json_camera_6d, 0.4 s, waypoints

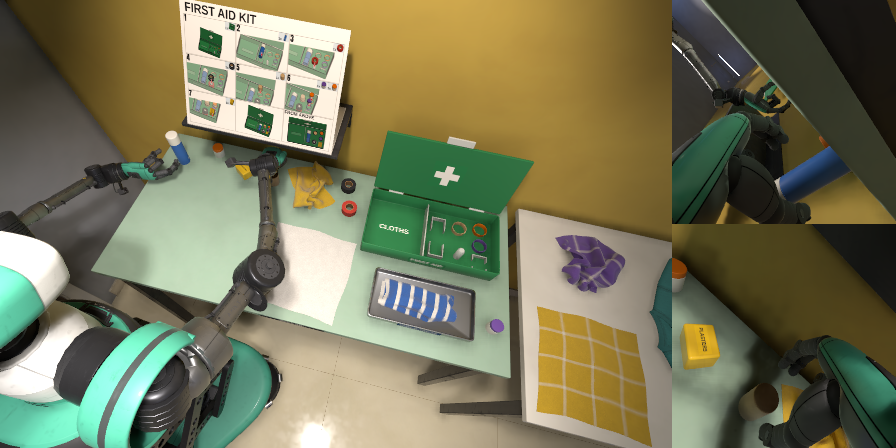R -222 -189 1162, -5 37 93, 6 -93 37, 66, tips 15 6 124, 24 88 125, 6 88 125, -10 40 66, -22 39 59. L -597 -233 1180, 57 -71 42, -82 -52 24, 73, tips 15 -3 124, 24 -90 125, 6 -91 125, -10 -40 66, -22 -39 59. Base. Camera 1019, 5 -48 -87
{"right": {"position": [-0.222, -0.189, 1.162], "rotation": [-0.997, -0.074, -0.020, 0.061, -0.925, 0.375], "gripper": 0.066, "thumb": [0.015, 0.006, 0.124], "index": [0.024, 0.088, 0.125], "middle": [0.006, 0.088, 0.125], "ring": [-0.010, 0.040, 0.066], "little": [-0.022, 0.039, 0.059]}, "left": {"position": [-0.597, -0.233, 1.180], "rotation": [-0.045, 0.480, 0.876, -0.818, -0.521, 0.243], "gripper": 0.073, "thumb": [0.015, -0.003, 0.124], "index": [0.024, -0.090, 0.125], "middle": [0.006, -0.091, 0.125], "ring": [-0.010, -0.040, 0.066], "little": [-0.022, -0.039, 0.059]}, "base": [0.000, 0.000, 0.000]}

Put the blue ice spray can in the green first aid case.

{"right": {"position": [-0.223, -0.184, 1.185], "rotation": [-0.997, -0.074, -0.020, 0.061, -0.926, 0.374], "gripper": 0.067, "thumb": [0.015, 0.007, 0.124], "index": [0.024, 0.088, 0.125], "middle": [0.006, 0.087, 0.125], "ring": [-0.010, 0.039, 0.067], "little": [-0.021, 0.039, 0.060]}, "left": {"position": [-0.581, -0.252, 1.191], "rotation": [-0.053, 0.483, 0.874, -0.824, -0.516, 0.235], "gripper": 0.073, "thumb": [0.015, -0.002, 0.124], "index": [0.023, -0.091, 0.125], "middle": [0.006, -0.091, 0.125], "ring": [-0.010, -0.040, 0.065], "little": [-0.021, -0.040, 0.059]}, "base": [0.000, 0.001, 0.000]}
